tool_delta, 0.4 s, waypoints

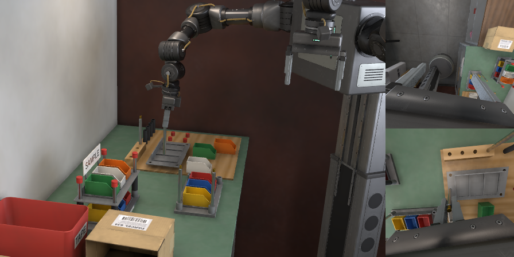R -78 642 1913, -12 99 1, 1 0 100, 11. L 307 294 1239, 0 100 0, -95 0 32, 110. Base. Camera 840, 1 33 95, 100 -4 0

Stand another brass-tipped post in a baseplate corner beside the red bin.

R413411497501499488489 L500500500 B500500500
